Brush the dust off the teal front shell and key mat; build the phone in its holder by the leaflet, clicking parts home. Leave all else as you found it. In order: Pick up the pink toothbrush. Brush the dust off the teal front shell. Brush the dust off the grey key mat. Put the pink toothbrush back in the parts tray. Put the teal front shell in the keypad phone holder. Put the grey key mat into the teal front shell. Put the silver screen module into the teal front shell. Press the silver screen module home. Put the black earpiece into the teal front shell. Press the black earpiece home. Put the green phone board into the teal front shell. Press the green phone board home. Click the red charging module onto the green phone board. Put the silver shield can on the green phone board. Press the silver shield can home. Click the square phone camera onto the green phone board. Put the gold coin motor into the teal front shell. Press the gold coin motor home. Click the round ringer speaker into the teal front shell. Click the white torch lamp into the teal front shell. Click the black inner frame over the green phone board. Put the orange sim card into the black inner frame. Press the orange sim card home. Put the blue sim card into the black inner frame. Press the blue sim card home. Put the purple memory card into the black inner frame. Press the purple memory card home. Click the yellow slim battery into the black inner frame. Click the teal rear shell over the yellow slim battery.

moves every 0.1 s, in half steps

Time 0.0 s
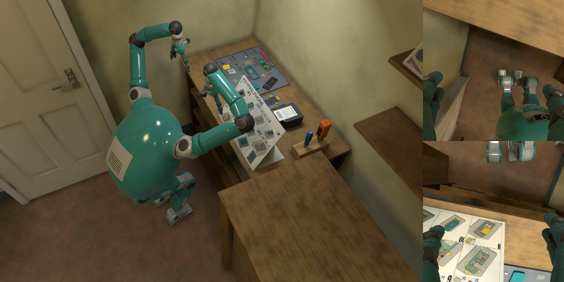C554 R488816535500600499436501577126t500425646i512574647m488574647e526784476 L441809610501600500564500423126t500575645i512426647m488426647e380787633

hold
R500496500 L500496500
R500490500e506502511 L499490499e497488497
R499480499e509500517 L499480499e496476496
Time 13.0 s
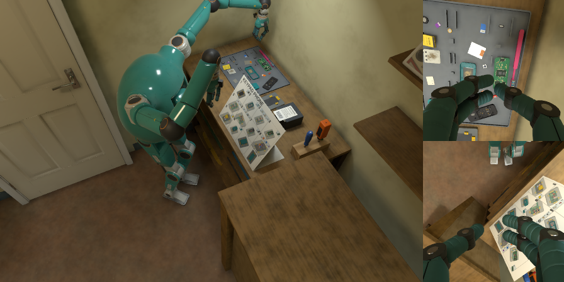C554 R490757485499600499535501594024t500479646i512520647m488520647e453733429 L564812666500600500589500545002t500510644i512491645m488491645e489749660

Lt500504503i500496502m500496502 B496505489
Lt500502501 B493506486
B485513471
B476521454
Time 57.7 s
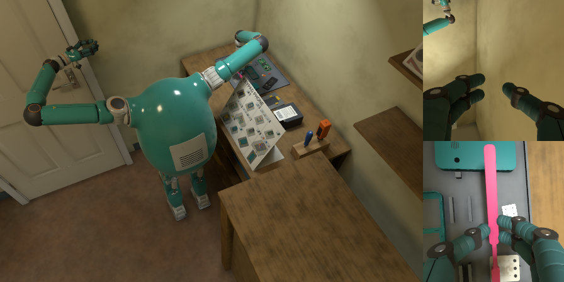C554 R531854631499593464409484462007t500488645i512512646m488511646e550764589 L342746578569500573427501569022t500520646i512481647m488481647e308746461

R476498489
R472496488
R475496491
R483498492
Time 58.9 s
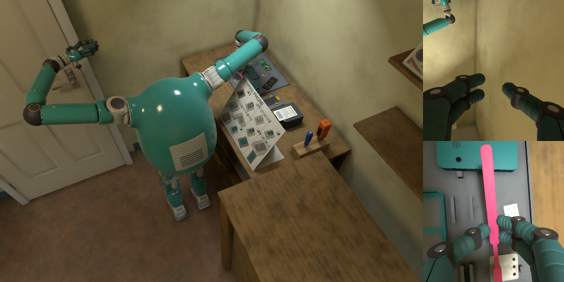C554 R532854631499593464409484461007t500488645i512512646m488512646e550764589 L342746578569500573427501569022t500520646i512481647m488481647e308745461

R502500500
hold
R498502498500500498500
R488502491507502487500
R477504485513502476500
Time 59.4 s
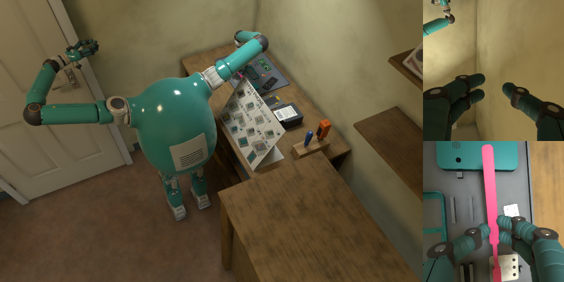C554 R531854631503594466408489461007t500488645i512512646m488512646e550762589 L342746578569500573427501569022t500520646i512481647m488481647e308745461

R473502484510502482500
R474500486t500524487i500477488m500482492
R480500490500500500500
R487502493
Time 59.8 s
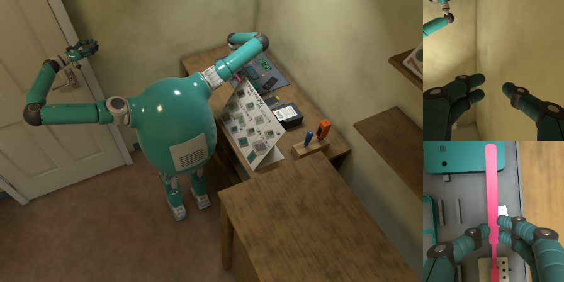C554 R526854628510595471408498462007t500488645i512512646m488511646e551761588 L342746578569500573427501569022t500520646i512481647m488481647e308745461

R500502500
R513500505
R525500507
R531502509
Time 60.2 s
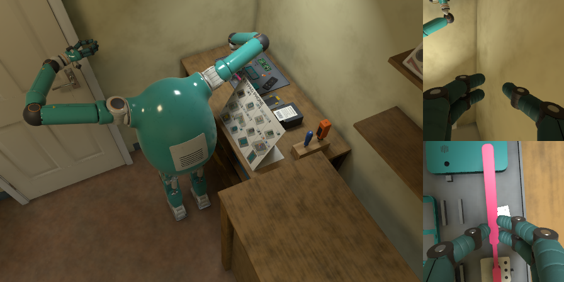C554 R528854629510595471408498462007t500488645i512512646m488512646e551761587 L342746578569500573427501569022t500520646i512481647m488481647e308745461

R527502508
R517500506
R502500498
R487500493
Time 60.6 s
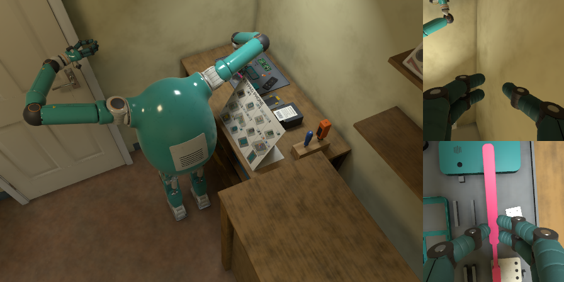C554 R532854629510595471408498462007t500488645i512512646m488512646e551760587 L342746578569500573427501569022t500520646i512481647m488481647e308745461

R478500487
R472500486
R476500487
R484502490
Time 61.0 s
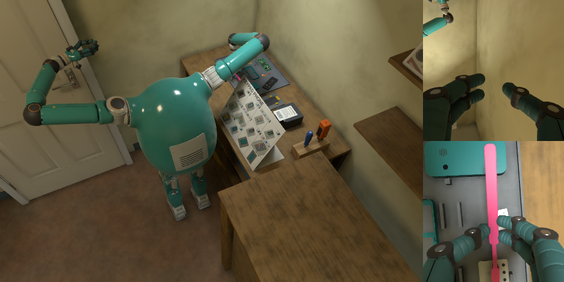C554 R527854627510595471408498462007t500488645i512512646m488512646e551760587 L342746578569500573427501569022t500520646i512481647m488481647e308745461

R500502498
R514502503
R525500507
R531500509
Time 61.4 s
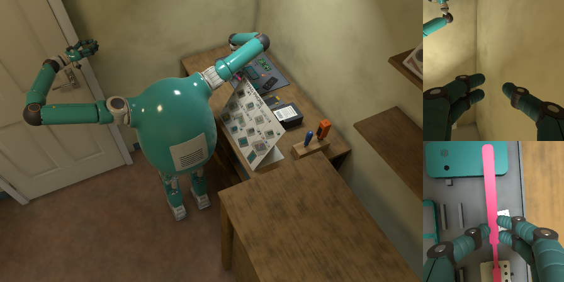C554 R529854627510595471408498461007t500488645i512512646m488512646e551760587 L342746578569500573427501569022t500520646i512481647m488481647e308745461

R527502508
R517502506
R502500500
R487500493
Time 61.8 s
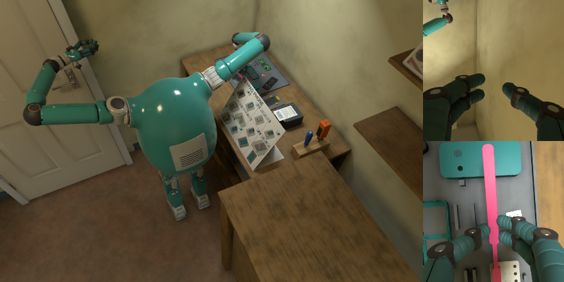C554 R532854628510595471408498462007t500488645i512512646m488512646e552760586 L342746578569500573427501569022t500520646i512481647m488481647e308745461

R476502489
R472502488
R474500488
R483500492
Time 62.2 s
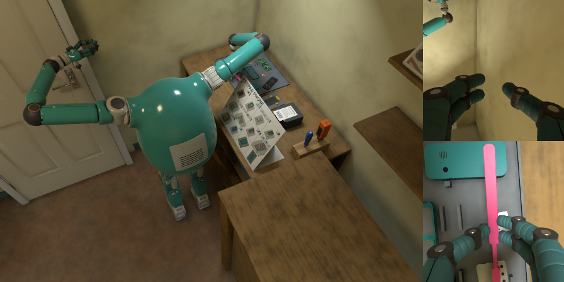C554 R527854626510595471408498462007t500488645i512512646m488512646e552760586 L342746578569500573427501569022t500520646i512481647m488481647e308745461

R500500500
R513502505
R525502509
R528500512
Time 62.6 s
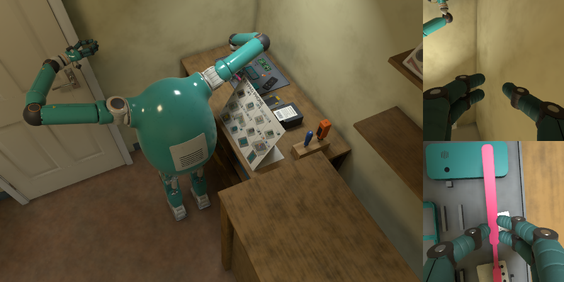C554 R529854627510595471408498462007t500488645i512512646m488512646e552760586 L342746578569500573427501569022t500520646i512481647m488481647e308745461

R524500511
R517502508
R502502500
R487500493
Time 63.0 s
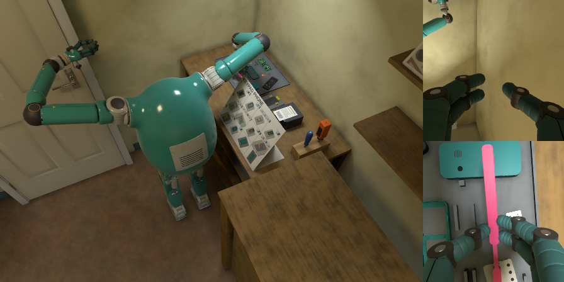C554 R532854628510595471408498462007t500488645i512512646m488512646e552760586 L342746578569500573427501569022t500520646i512481647m488481647e308745461

R476500489
R472500488
R475500491
R483500494
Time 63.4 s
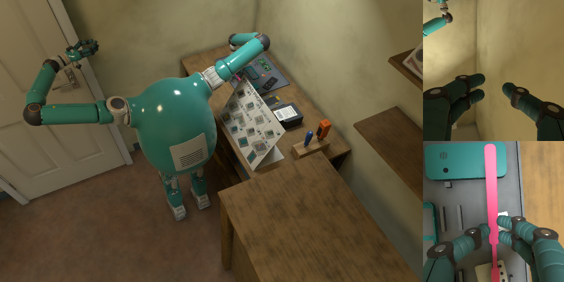C554 R527854626510595471408498462007t500488645i512512646m488512646e552760586 L342746578569500573427501569022t500520646i512481647m488481647e308745461

R498502500
R513502505
R525502509
R528500512
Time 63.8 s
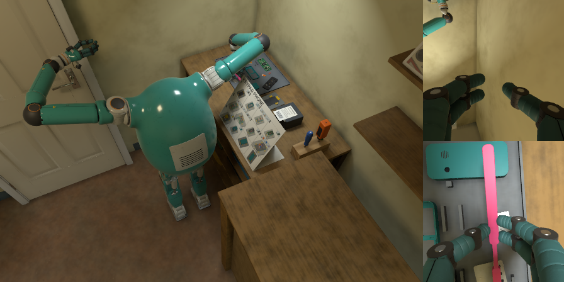C554 R529854627510595471408498462007t500488645i512512646m488512646e552760586 L342746578569500573427501569022t500520646i512481647m488481647e308745461

R524500511
R519500508
R502502500
R487502493
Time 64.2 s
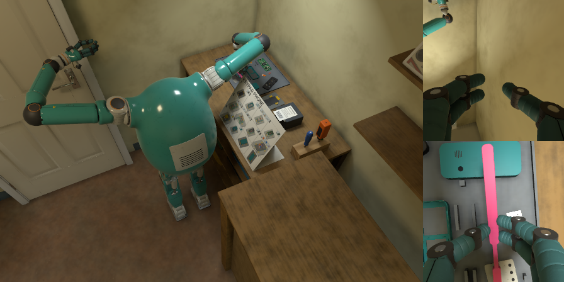C554 R532854628510595471408498462007t500488645i512512646m488512646e552760586 L342746578569500573427501569022t500520646i512481647m488481647e308745461

R476500489
R472500488
R474500488
R481500492
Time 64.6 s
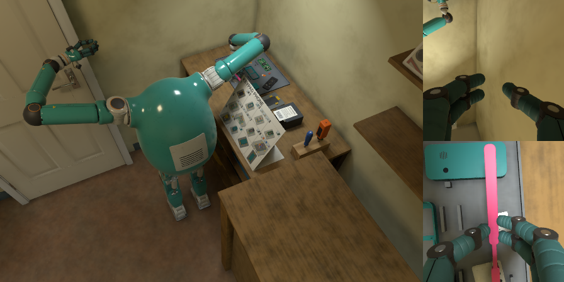C554 R527854626510595471408498462007t500488645i512512646m488512646e552760586 L342746578569500573427501569022t500520646i512481647m488481647e308745461

R492492498
R500484500
R504472499
R505466495
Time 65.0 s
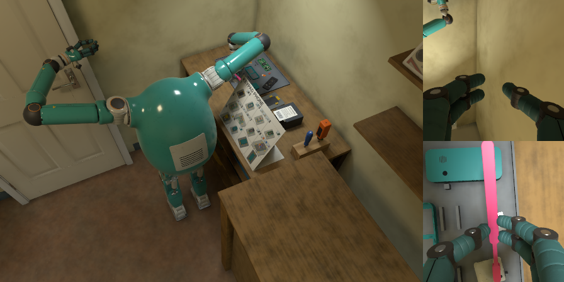C554 R526851625510595471408498462007t500488645i512512646m488512646e552758585 L342746578569500573427501569022t500520646i512481647m488481647e308745461

R517468477
R529476457
R538484445
R539492443
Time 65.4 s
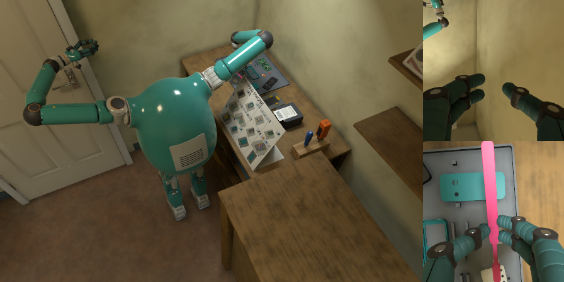C554 R532845617510595471408498462007t500488645i512512646m488512646e554749578 L342746578569500573427501569022t500520646i512481647m488481647e308745461

R530496455
R518498471
R511498488
hold
